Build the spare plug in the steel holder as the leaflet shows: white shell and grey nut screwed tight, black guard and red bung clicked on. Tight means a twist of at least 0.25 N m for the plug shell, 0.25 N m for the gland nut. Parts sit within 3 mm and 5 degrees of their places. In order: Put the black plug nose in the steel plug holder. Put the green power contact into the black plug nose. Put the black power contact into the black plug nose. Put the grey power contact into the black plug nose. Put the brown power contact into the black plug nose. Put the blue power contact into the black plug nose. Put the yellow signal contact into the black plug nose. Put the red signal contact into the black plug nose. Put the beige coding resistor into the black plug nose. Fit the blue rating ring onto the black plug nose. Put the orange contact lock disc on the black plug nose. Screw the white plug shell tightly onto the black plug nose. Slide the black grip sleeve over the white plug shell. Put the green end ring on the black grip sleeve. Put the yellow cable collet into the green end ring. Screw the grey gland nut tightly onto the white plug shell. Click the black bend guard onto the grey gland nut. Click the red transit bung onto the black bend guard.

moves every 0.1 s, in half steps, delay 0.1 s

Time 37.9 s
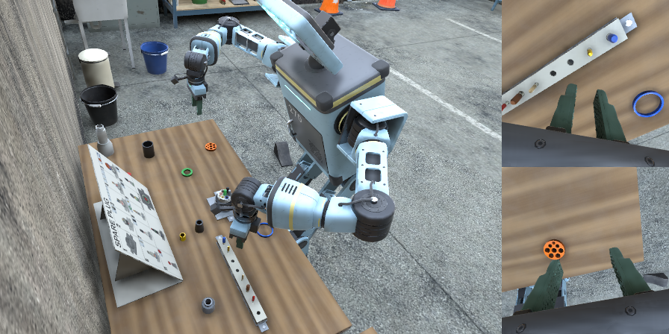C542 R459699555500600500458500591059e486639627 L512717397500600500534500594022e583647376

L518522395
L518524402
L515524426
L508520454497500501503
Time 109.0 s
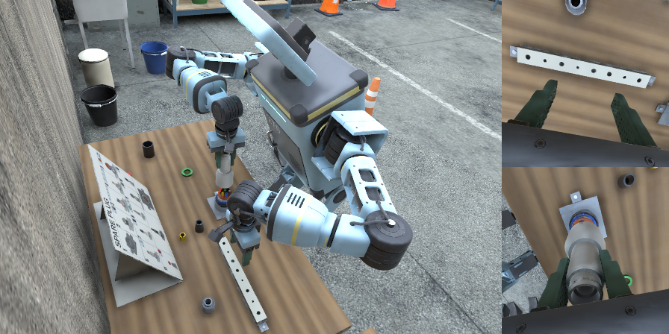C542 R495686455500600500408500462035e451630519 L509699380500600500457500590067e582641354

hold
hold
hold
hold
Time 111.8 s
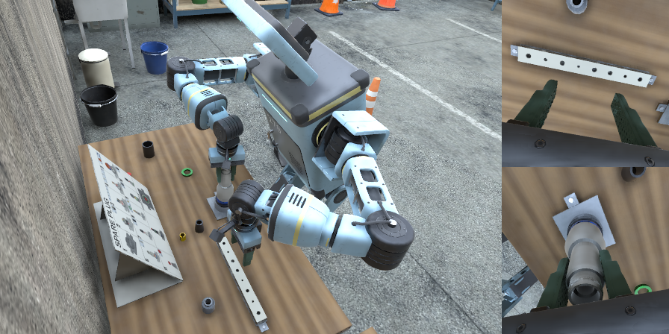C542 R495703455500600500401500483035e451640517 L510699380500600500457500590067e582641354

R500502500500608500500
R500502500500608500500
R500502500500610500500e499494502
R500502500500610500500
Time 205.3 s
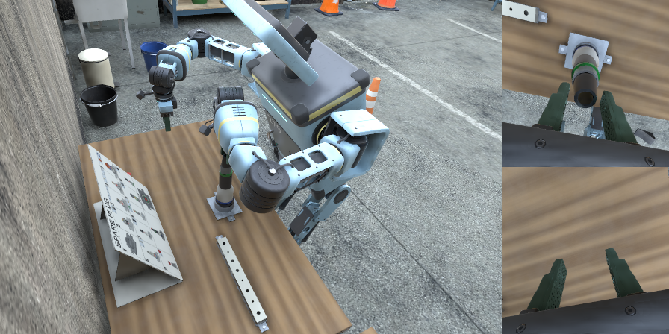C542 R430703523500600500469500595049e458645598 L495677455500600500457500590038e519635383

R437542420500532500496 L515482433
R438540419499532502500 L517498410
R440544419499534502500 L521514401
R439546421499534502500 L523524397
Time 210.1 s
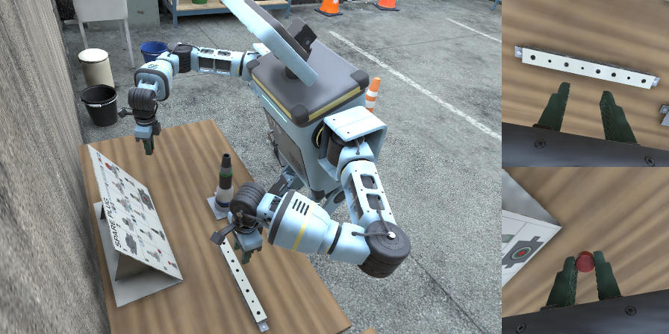C542 R427698482499600500502500600022e443642558 L510699378500600500457500590038e583649354

R591448468500480500500
R592450464500482500500
R593452462501482498500
R593454458501482498500e506466448
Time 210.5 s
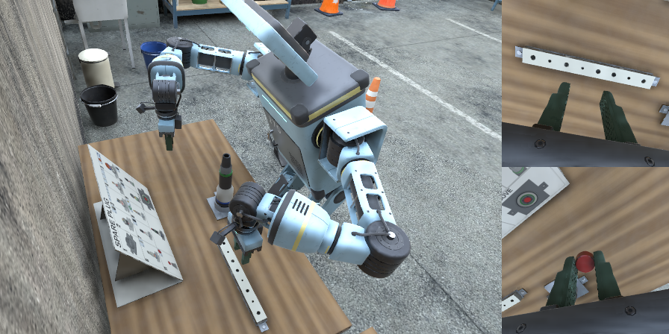C542 R448687476499600500488500599022e444636553 L510699378500600500457500590038e583649354

R591458457499482497500
R594460456498482499500
R594462456500482500500
R595464457500482500500
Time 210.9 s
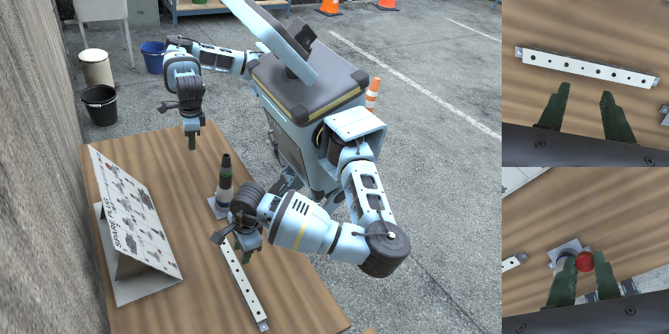C542 R468677466500600500474500597022e445630540 L510700378500600500457500590038e583649354

R596466459501482498500
R592472464501482498500
R571484473498486499500e525476450
R548494483498490499500e517484470
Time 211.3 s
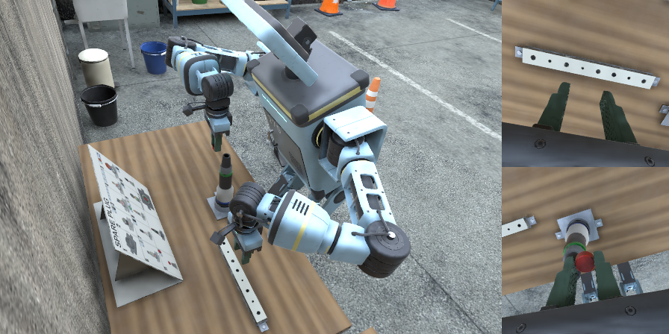C542 R489670458500600501461499592022e451624524 L510700378500600500457500590038e583649354

R524500495e509496482
R507500499
hold
hold
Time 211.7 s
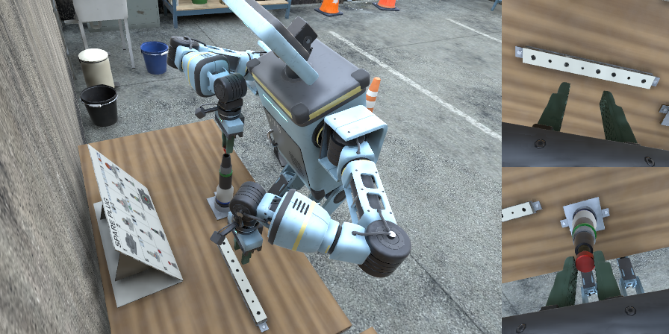C542 R496669456500600500457500590022e453622520 L510699378500600500457500590038e583648354

R498508499
R499514497
R499518497
R498516499
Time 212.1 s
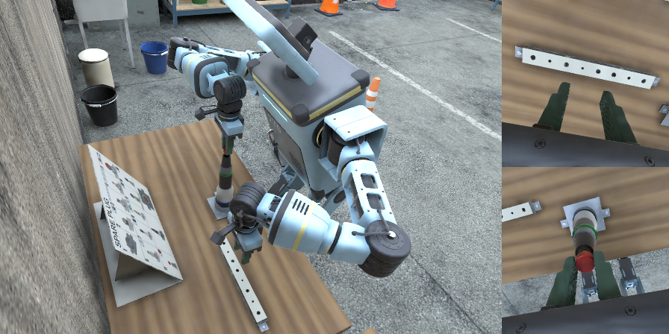C542 R496671455500600500457500590022e453623519 L510700378500600500457500590038e583648354

R500514500
R500512500
hold
hold
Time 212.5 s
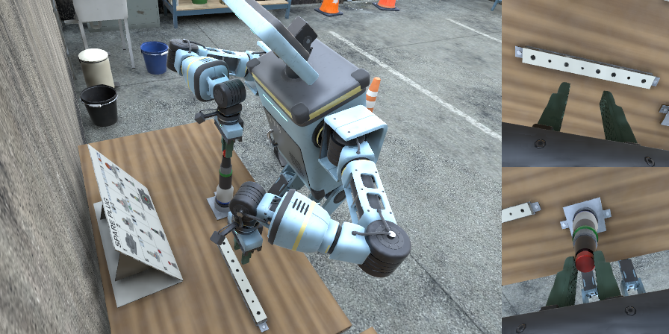C542 R496673455500600500457500590022e453625519 L510699378500600500457500590038e583648354

hold
hold
R500506500500500500510
R500506500500500500508
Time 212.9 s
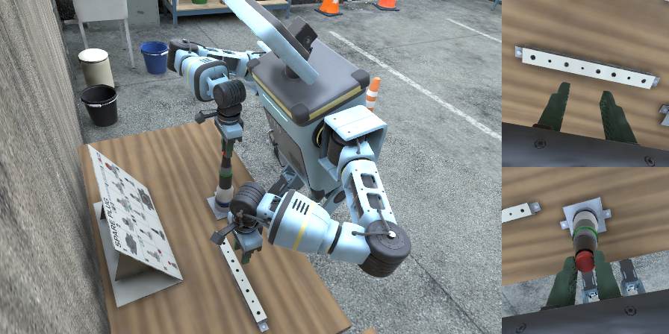C542 R496673455500600500457500590022e452625519 L510700378500600500457500590038e583648354

hold
hold
hold
R500488500
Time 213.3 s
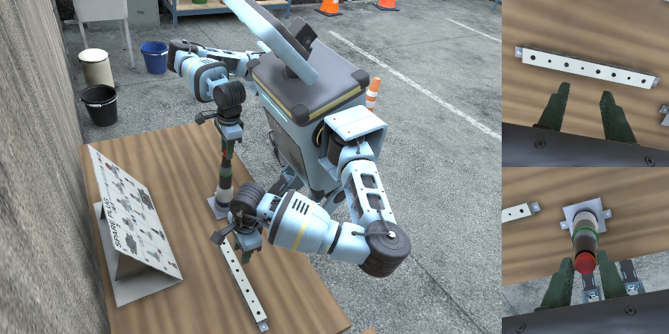C542 R496674455500600500457500590030e452625519 L510699378500600500457500590038e583648354

R500474500500500500477
R500476500
hold
hold
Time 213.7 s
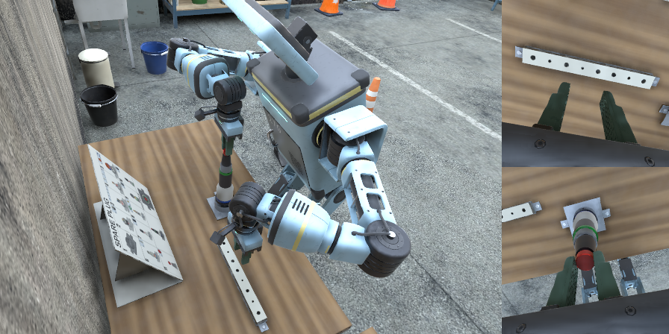C542 R496671455500600500457500590021e453623519 L510699378500600500457500590038e583648354

hold
R500504500
R500510500
R500516500
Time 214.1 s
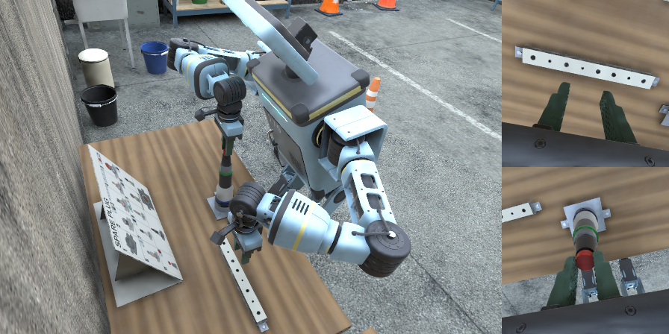C542 R496672455500600500457500590021e453624519 L510699378500600500457500590038e583648354

R500520500
R500524500
R500528500
R500528500
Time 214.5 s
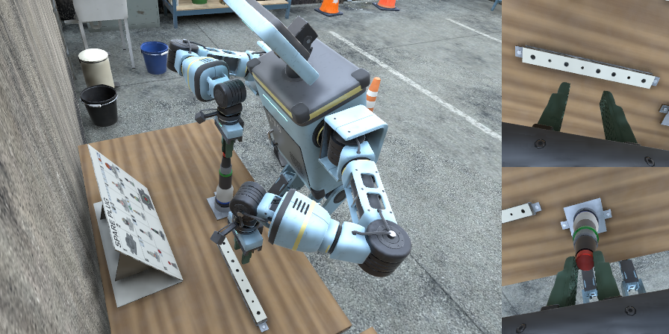C542 R496674455500600499457500590021e452625519 L511699379500600500457500590038e583648354

hold
hold
R500526500
R500530500
R500532500
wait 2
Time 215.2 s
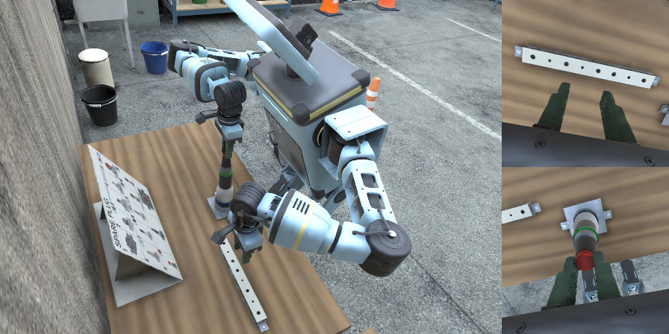C542 R496674455499600499457500590021e452625519 L511699379500600500457500590038e583648354

hold
R500522500
R500512500
R500506500
R500502500
hold
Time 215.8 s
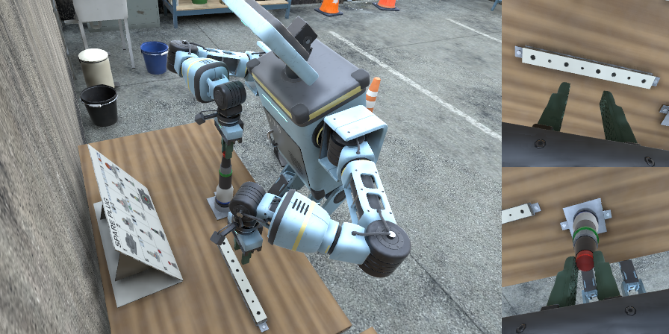C542 R495674455500600500457500590021e452625519 L510700378500600500457500590038e583649354

R500502500500500500510
R500502500500500500508
hold
hold
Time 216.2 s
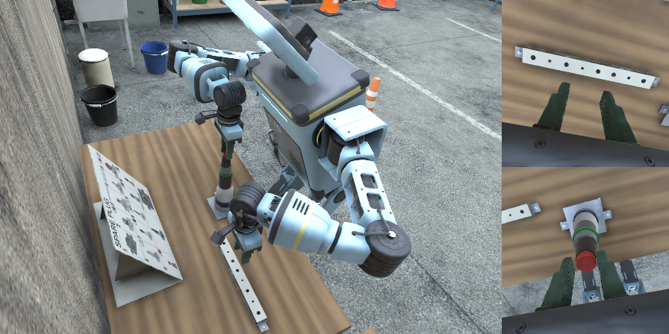C542 R495674455500600500457500590029e452625519 L510699378500600500457500590038e583648354

hold
hold
R500480500
R498460504500500500506
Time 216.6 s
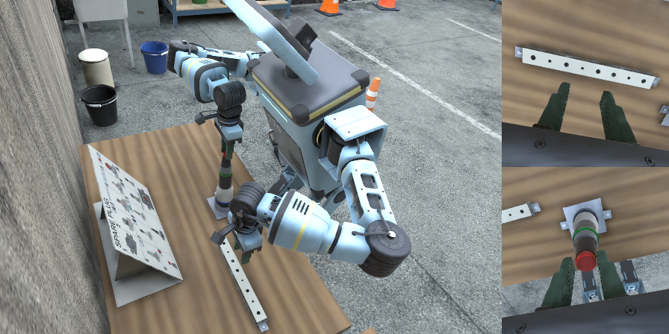C542 R495674455500600500457500590029e452625519 L510699378500600500457500590038e583648354

R487452521
R474454541501500498507
R461466564e480484570
R456478577500500500506
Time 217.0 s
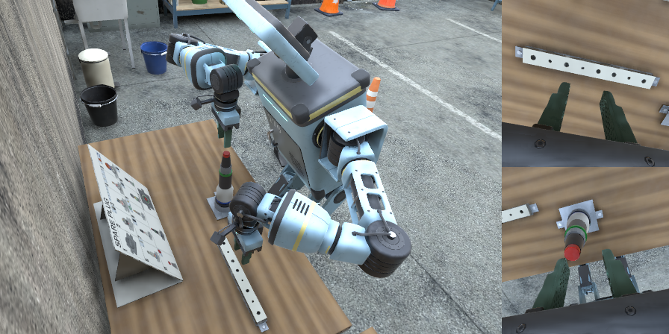C542 R492664461500600500457500590042e451621524 L510699378500600500457500590038e583648354

R454488581
R456494575
R467498555
R479500535
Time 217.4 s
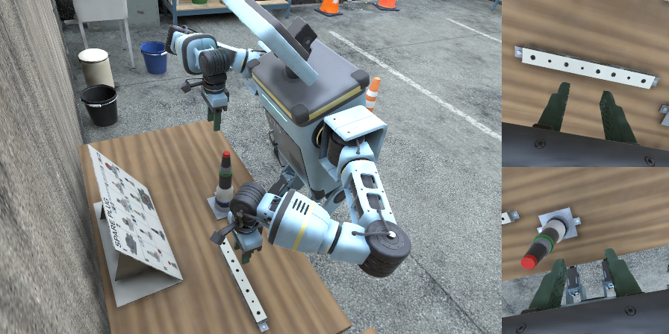C542 R482662478500600499457501590048e447622543 L510699378500600500457500590038e583649354

R491500516
R496500505502500501503
hold
hold
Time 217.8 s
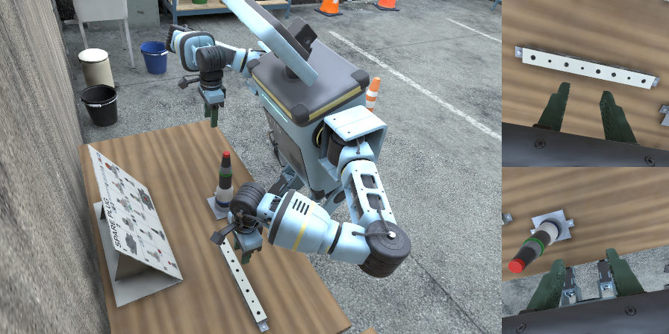C542 R480661481500600500457500590051e446623549 L510699378500600500457500590038e583649354

hold
hold
hold
hold
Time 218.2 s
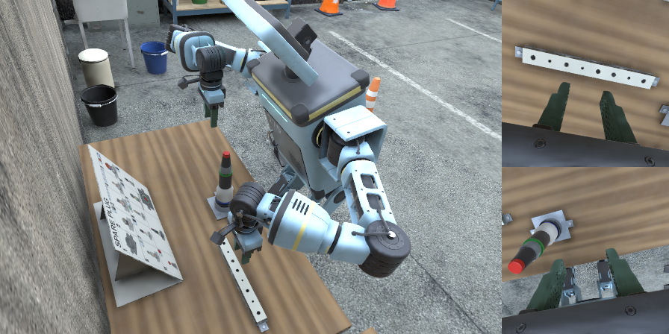C542 R480662481500600500457500590051e446623549 L510699378500600500457500590038e583649354

hold
hold
hold
hold
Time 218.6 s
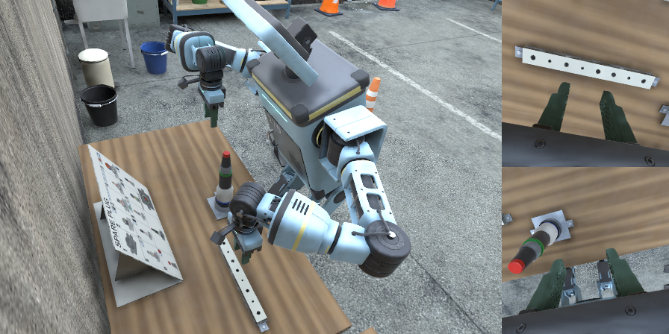C542 R480662481500600500457500590051e446623549 L510699378500600500457500590038e583649354

done
